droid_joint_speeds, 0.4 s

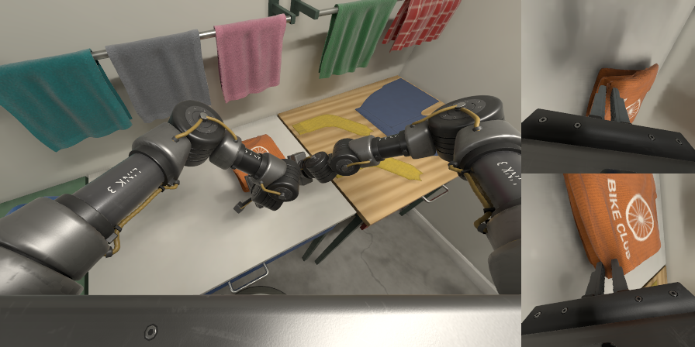R joints 82 24 -129 94 -8 -27 -152, 600 -99 917, 52 41 -75, 70 30 65, 14. L joints 80 -16 -126 83 -83 -38 139, 522 34 917, 59 27 -76, 67 36 65, 10. Torso joints 873. Base. Head 0 54. Camera 123 0 1559, 58 0 -81, 0 -100 0

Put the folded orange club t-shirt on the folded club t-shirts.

[0.01, -0.01, 0.01, -0.02, -0.02, 0.02, 0.02, 0.86, 0.02, 0.02, 0.01, 0.01, 0.01, 0.00, -0.02, 0.85, 0.000, 0.000, 0.000, 0.000, 0.00, 0.00]
